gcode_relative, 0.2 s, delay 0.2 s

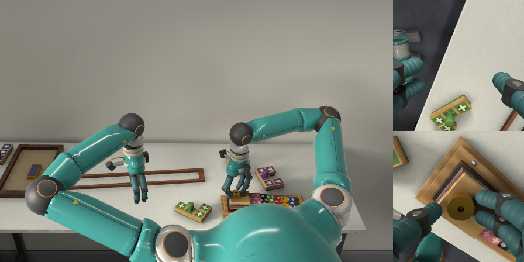R 386 -84 78, 1 0 -100, 39 -92 0, 33, tips 0 -25 145, 12 25 146, -12 25 147. L 416 243 156, 0 0 -100, 100 1 0, 69, tips 0 43 145, 12 -42 147, -12 -42 146. Base. Camera -578 433 1063, 77 -30 -57, -35 -94 2

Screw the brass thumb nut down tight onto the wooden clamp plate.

T1 G91 G1 X-0.3 Y-0.9 Z0.0 A-0.2 B-0.4 C24.0 S33.0
T2 G91 G1 X0.0 Y0.0 Z0.0 A0.0 B0.0 C0.0 S69.2
